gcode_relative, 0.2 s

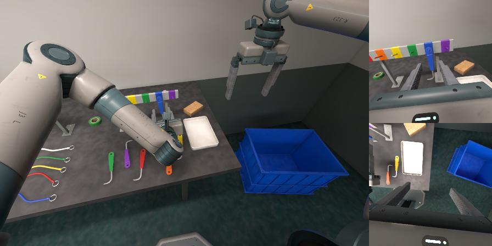R 536 -303 290, 0 0 -100, 0 -100 0, 128. L 637 10 160, 97 6 -23, 7 -100 2, 54. Camera 135 -15 591, 69 -11 -72, -16 -99 0

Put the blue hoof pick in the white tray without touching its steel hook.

T2 G91 G1 X7.2 Y0.0 Z-1.1 A0.0 B-0.4 C0.0 S48.3
